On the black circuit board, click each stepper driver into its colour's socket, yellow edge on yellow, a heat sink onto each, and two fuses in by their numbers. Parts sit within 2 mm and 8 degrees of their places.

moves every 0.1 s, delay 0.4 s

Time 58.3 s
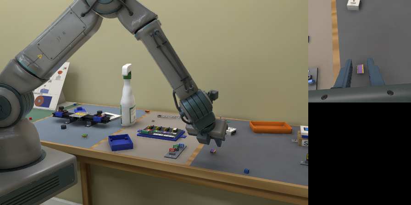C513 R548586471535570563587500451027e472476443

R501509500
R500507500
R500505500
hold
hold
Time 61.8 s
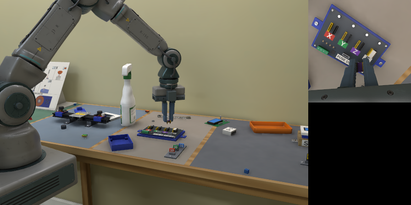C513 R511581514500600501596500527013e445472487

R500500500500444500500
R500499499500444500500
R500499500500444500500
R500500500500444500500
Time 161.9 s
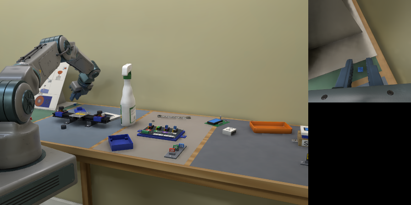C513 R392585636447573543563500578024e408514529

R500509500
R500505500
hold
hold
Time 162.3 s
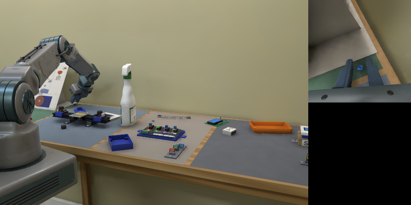C513 R392590636449573545566500575024e407515529

R500499500500500500476
hold
hold
hold
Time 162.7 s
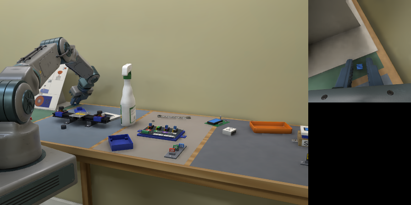C513 R392591636449573545566500575024e407516529

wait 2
R501493499
R501485499
R503475495
R506470488500499499500
R512467475500498498500
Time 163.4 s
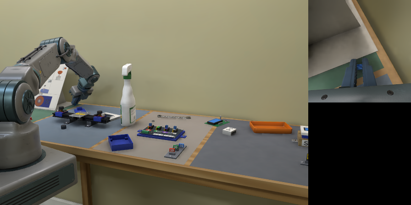C513 R392591636449573545566500575010e407515529

R515470463499498497500
R515475454499498496500
R514480450499497495500
R513485448500497495500
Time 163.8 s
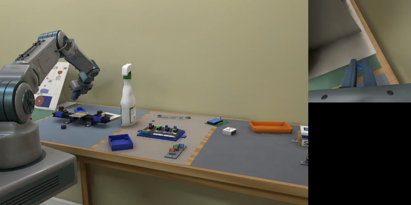C513 R394580633449573545565499576010e407503525

R512488447500497496500
R512490446499497496500
R512491446499497496500
R513493446499497497500
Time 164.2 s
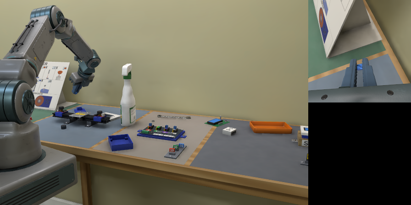C513 R400570613452576543563495578010e408481511

R514494446500497498500
R515495446500496498500
R516495447
R519496448499497499500
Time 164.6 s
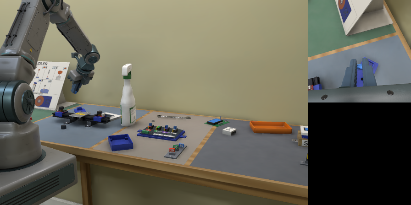C513 R406566591455579542560492580010e409467497

R522498449499497499500
R525499450500496499500
R528499452500496500500
R532500455499496501500
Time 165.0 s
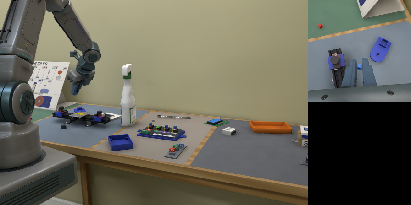C513 R412563568455580541556490582010e412458482

R535501458499497501500
R539502461499497501500
R542503464499497502500
R546505470499496502500
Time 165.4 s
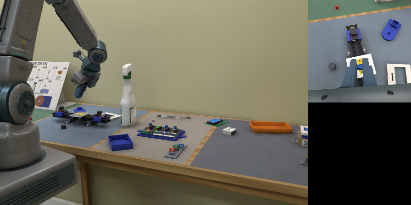C513 R423563547454580538552489585010e416454472

R548506475499497503500
R550506479499497503500
R551507483500497503500e531519519
R552508487499497503500
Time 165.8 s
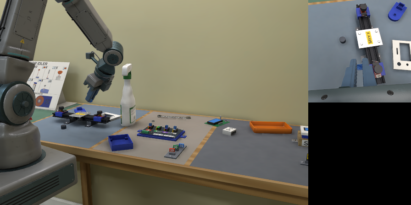C513 R440564531450579535548492587010e423455472

R552510491499498504500
R553511494499498504500
R553513497500498503500
R552515500500498503500
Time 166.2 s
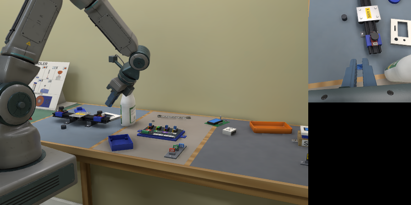C513 R462566523445577532544494589010e437463479

R550517502499499503500
R542520503499499502500
R533521503
R520519502
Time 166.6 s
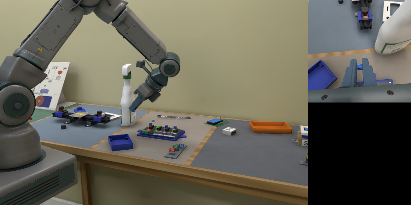C513 R484571521440574529541498591010e454477485

R510515501
R503509501
hold
R500500500
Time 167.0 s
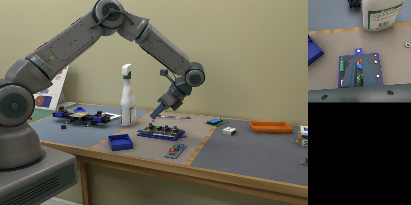C513 R501580522437573527540500592010e466491488

hold
R500500500
R499503500
R499505500
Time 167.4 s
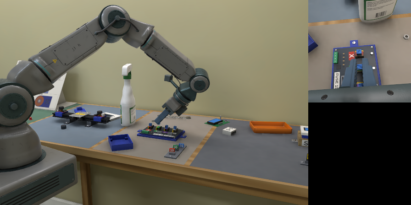C513 R503583522438573528540500592010e467492488

R499505500
R500504500
R500506500
R500508500
R500509500
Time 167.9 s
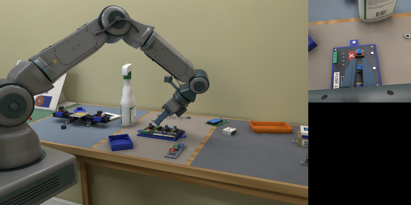C513 R502584522438573527540500592010e468493488

R500512500
hold
R499509500
hold
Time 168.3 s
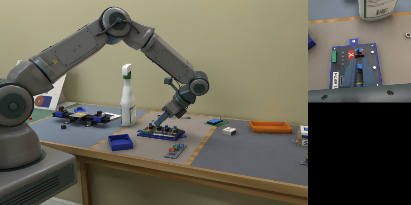C513 R502586522437573528540499592010e468494488

hold
R499504500
R500500500
R500499500
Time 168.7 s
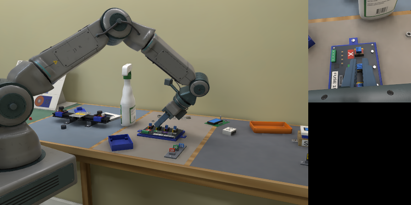C513 R502586522437573528540499592010e469495488

hold
hold
R500500500500500500511
hold
hold
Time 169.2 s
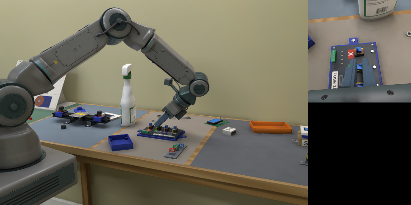C513 R502586522438573527540500592010e468494488

hold
hold
hold
R500494499
R500487497
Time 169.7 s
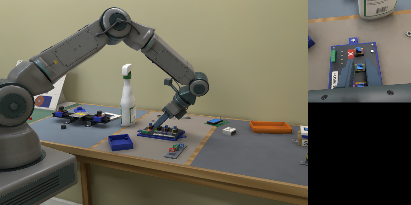C513 R502586522438573527540500592021e468494488

R501481489500504499500
R503481482499509499509
R504484477499514498500
R504489477498517498500e489478488
R504492476498518498500e488480489
R504494476498518497500
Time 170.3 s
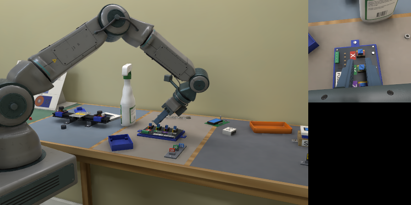C513 R503581519440574530544500590025e466488485

R505496475498519497500
R505497475497519498500
R506498475497519498500
R506499475497519498500
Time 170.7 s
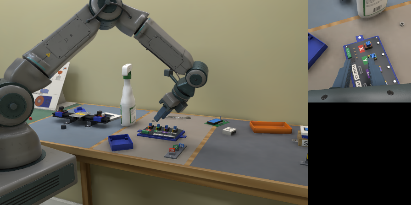C513 R505576509451576542565500576030e461479479

R505500474497518499500
R505501475497518499500
R506501475497519499500
R506502475496519499500
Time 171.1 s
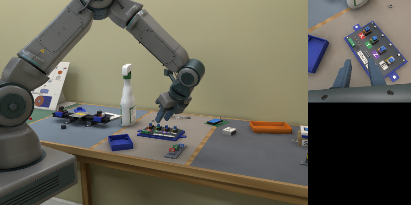C513 R507575499467580551583500555030e457473474

R506504475496519499500
R506505475496519499500
R506506475497519500500
R506508476497518500500
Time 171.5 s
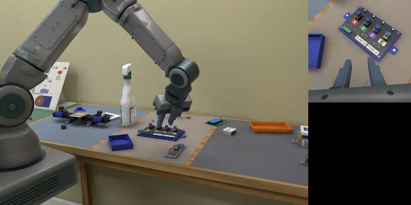C513 R509575488483582554595500530030e455468470

R506510478497516500500
R505512481497513500500
R503514486498509500500e507506504
R502514492499505500500
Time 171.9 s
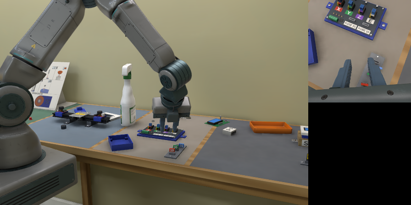C513 R512578477498585553600500502030e453466467

R501509497499502500500
hold
hold
hold
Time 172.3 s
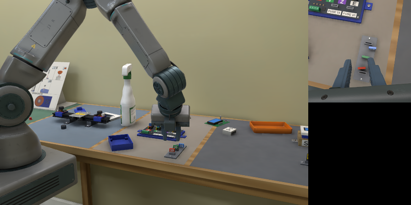C513 R514583470507586550599500485030e456468468

R500504500500499500500
R500508500500498500500
R500511500
R500510500
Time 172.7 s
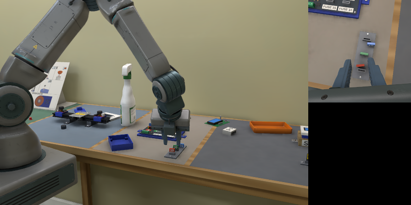C513 R514584469508587549599500484030e456469468

R500507499
R500503500
R500501500
hold
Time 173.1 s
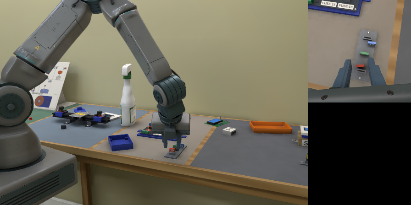C513 R514588469507587549599500486030e459471468

hold
R500500500500500500470
hold
hold
hold
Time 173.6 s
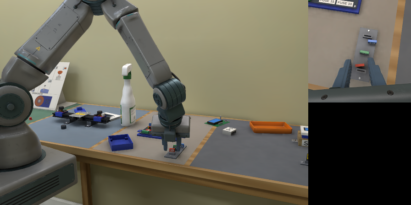C513 R514589469507587549599500486030e460472468

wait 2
R500496500
R500493501
R500489502
R500486505
R500483515500503500500
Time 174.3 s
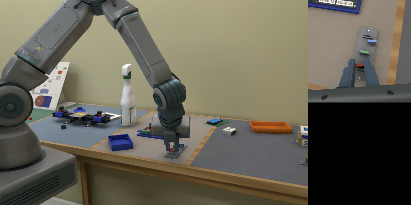C513 R514589469507587549599500486016e459471468

R500481526500506500500
R500483539500508500500
R501488547500510500500
R501494551500511500500
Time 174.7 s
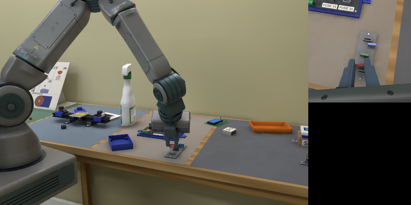C513 R514584471507587549599500485016e455468468

R501499551500510500500
R502505545500509500500
R501510536500508500500
R501513523500505500500
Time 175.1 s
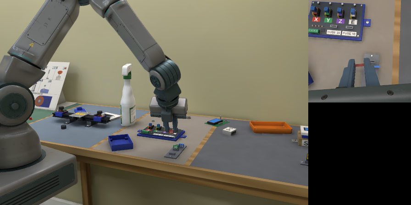C513 R514578488513587548596500473016e445464474

R500512512e502508512
R500508504500501500500
hold
hold
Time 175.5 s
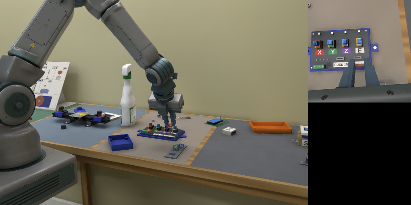C513 R515581506519587546592500461016e443467481

hold
hold
R501502500
R501505500
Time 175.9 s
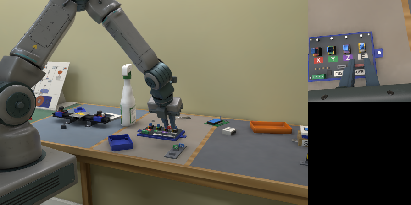C513 R515583508520587545591500460016e443468483

R501506501
R500504500
R500504500
R500505500
R500507500
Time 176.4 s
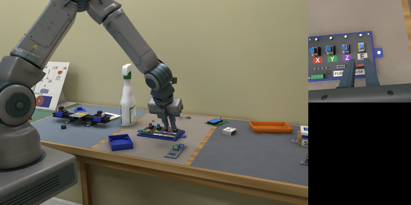C513 R515585508519587545592500460016e444469483

R500509500
R500511500
R500512500
hold
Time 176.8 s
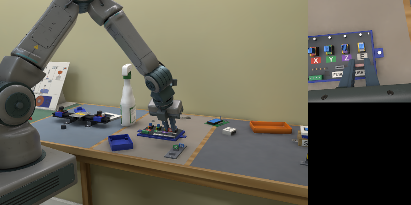C513 R515586508520587546592500460016e445470484

R500509500
hold
hold
R500504500
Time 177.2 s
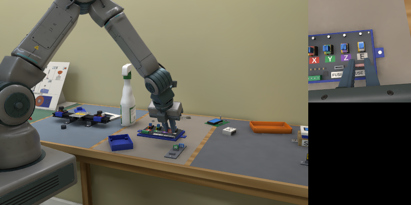C513 R515587508520586546592500460016e446470484

R500500500
R500499500
hold
hold
R499500499
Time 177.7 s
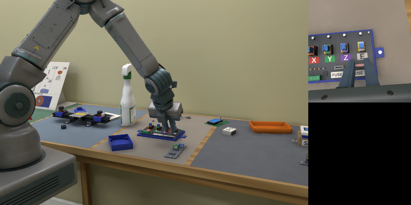C513 R515587508520587545592500460016e445470484

R499500499500500500511
hold
hold
R500501500
hold
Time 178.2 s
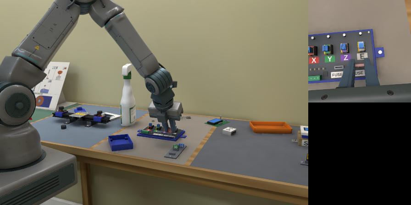C513 R515587508520587545592500460016e445470484

R500500500
hold
hold
hold
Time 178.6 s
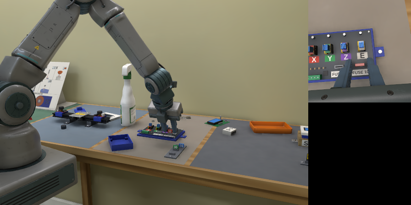C513 R515588508520587545592500460027e446470484

R501494498
R502488494501500500503
R505485484503499499500
R508486472505498498500
R511489461509497496500
R513494455511496495500
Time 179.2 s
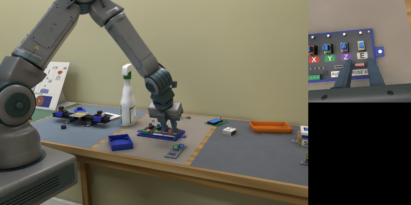C513 R515586507520587545592500460029e445469483

R512500457511496496500
R510504464509497497500
R507507476506498498500
R504509486503499499500
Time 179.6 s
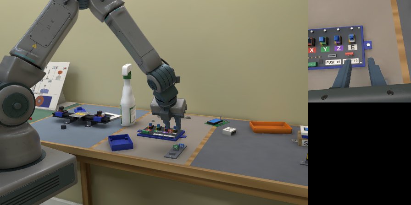C513 R519581494521581554593500463030e451467473

R502507495501499499500
R500503498
hold
hold
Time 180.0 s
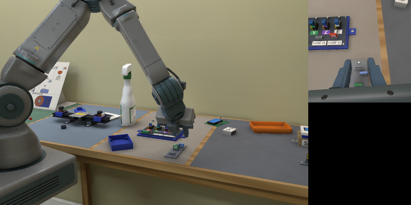C513 R523583481522574564594500467030e460471467

R500504501
R500508501
R500510500
R500510499
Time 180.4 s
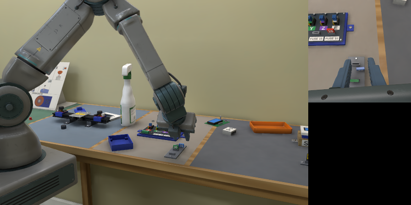C513 R523584480522573564595500468030e461472467

R500507500
R500504500
hold
hold
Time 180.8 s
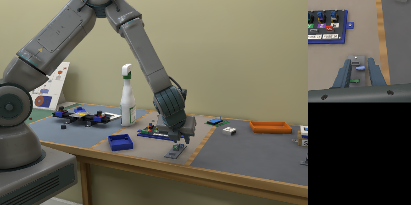C513 R523588480522573564595500468030e463474467

R500500500500500500470
hold
hold
hold
hold
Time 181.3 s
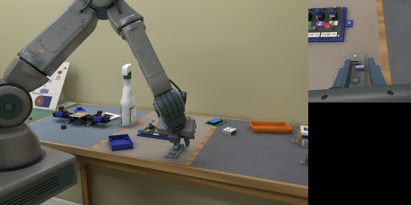C513 R523589480522573564595500468030e464475468

hold
R500497500
R500493500
R499488501e492494502
R498485504
R494480512500501500500
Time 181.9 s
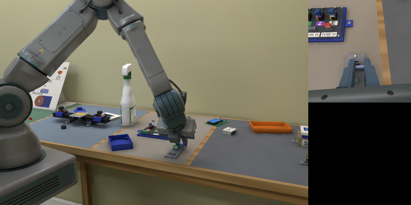C513 R523588480522573564595500468016e464475468

R489478521
R483480533500502500500
R479485542500503500500
R476492546500504500500
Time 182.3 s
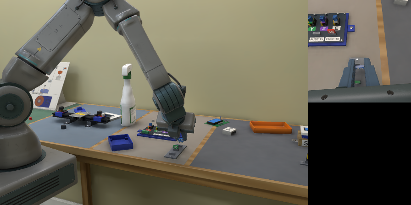C513 R522582482523573564594500467016e458471468

R476500545500503500500
R479509539500503500500
R484514531500502500500
R490516519
